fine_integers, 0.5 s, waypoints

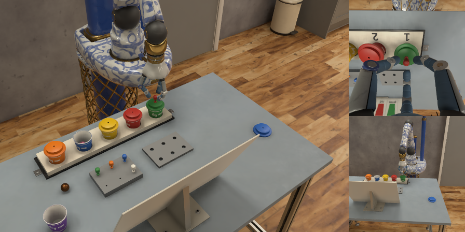R 380 -72 121, 1 0 -100, 48 88 0, 33, tips 0 -25 146, 21 12 146, -21 12 146. Base. Camera 1257 -663 949, -59 46 -66, 59 81 4
38028,-7233,12119,7787,30371,-30,3272,0,-2479,14636,2087,1197,14616,-2095,1218,14596,0,0,0

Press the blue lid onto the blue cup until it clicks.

44578,-356,14882,7780,30382,-31,8622,0,-5070,14684,4402,2528,14684,-4468,2585,14644,1,2,0
